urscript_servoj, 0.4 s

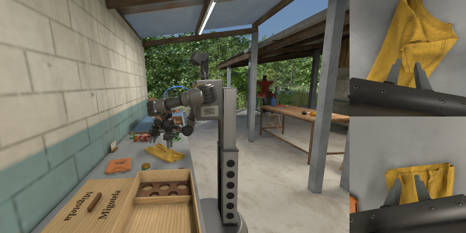R joints 13 -7 15 100 -27 -96 -121, 536 -258 62, 30 5 -95, -69 -68 -26, 31. L joints 78 -13 -112 95 -72 -14 -13, 348 -61 82, 1 1 -100, 53 85 1, 30. Torso joints 848. Base. Camera 218 1267 602, 5 -98 -19, -100 -4 -5
servoj([0.2298, -0.1222, 0.2633, 1.7522, -0.4721, -1.6713, -2.1165]) # right
rq_move(184) # right
servoj([1.3559, -0.2336, -1.9620, 1.6541, -1.2554, -0.2416, -0.2335]) # left
rq_move(186) # left
set_torso([0.848])
set_base([0.000, 0.000, 0.0000])

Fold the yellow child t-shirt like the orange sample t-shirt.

servoj([0.2296, -0.1246, 0.2781, 1.8253, -0.4737, -1.7304, -2.1305]) # right
rq_move(182) # right
servoj([1.3795, -0.1649, -1.9022, 1.5641, -1.2720, -0.1857, -0.1069]) # left
rq_move(181) # left
set_base([0.000, 0.000, -0.0002])
